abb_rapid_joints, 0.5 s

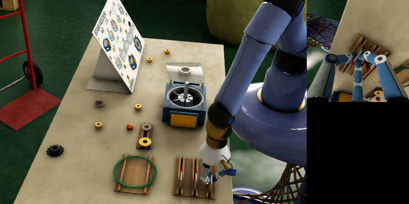R joints -70 34 -8 124 12 23 42, 224 338 52, -1 0 -100, 98 20 0, 1, tips 0 -12 144, 6 3 143, -6 4 143. Torso joints 589. Base. Camera 167 1191 980, 22 -76 -61, -95 -31 4
MoveAbsJ [-70.5,34.1,-7.6,123.6,12.0,22.9,41.6], vmax, fine, tool0;
g_MoveTo 0.9;
Set_thumb [0.0,-11.8,144.3];
Set_index [5.9,3.5,142.8];
Set_middle [-5.7,3.6,142.7];
Set_torso [588.7];
Set_base [0.0,0.0,0.0];

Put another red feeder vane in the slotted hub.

MoveAbsJ [-74.2,25.1,-14.7,126.5,12.4,29.5,52.7], vmax, fine, tool0;
g_MoveTo 0.0;
Set_thumb [0.0,-1.3,138.9];
Set_index [-5.3,-3.5,135.5];
Set_middle [4.7,-3.0,135.7];
